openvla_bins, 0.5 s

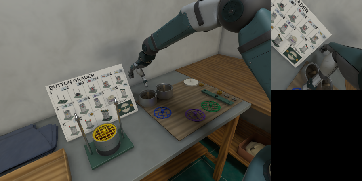R 14 -48 823, 12 85 51, -55 -37 75, 96, tips 16 -25 116, 21 119 116, 4 120 117. Base. Camera 586, -11 -85 -51

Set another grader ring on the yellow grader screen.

164 152 197 130 144 138 255 128 128 128 128 128 128 128 128 128 128 128 128
